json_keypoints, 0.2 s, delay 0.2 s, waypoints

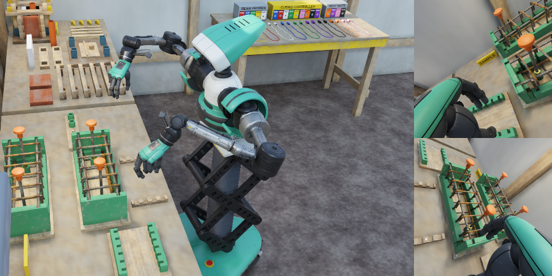R 404 -251 305, 0 0 -100, 78 63 0, 72, tips 15 3 124, 23 91 126, 6 91 126, -10 40 66, -21 39 60. L 462 300 274, 0 0 -100, -100 -6 0, 41, tips 15 -19 125, 24 -74 125, 6 -74 126, -9 -40 65, -21 -39 60. Base. Camera 878 1527 1284, -38 -74 -55, -91 41 7
{"right": {"points": [403.8, -251.4, 424.8, 368.0, -280.3, 304.8, 440.1, -222.5, 304.9], "thumb": [15.1, 3.3, 124.4], "index": [23.2, 90.8, 125.8], "middle": [5.9, 90.7, 125.7], "ring": [-9.7, 40.2, 65.9], "little": [-21.3, 38.9, 59.5]}, "left": {"points": [461.9, 300.1, 394.1, 431.3, 298.5, 274.1, 491.8, 302.4, 274.0], "thumb": [15.2, -18.6, 124.8], "index": [23.6, -74.3, 125.4], "middle": [6.2, -74.2, 125.8], "ring": [-9.5, -39.9, 65.4], "little": [-21.5, -39.1, 59.6]}, "base": [0.0, 0.0, 0.000]}

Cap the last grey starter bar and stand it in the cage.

{"done": true}
